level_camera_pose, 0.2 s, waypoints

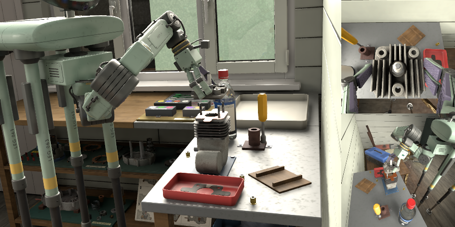R 102 277 1289, 49 85 -16, -33 1 -94, 102. Base. Camera 536, -2 26 97, 100 8 0
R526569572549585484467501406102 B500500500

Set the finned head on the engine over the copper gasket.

R526572570549585483467501406082
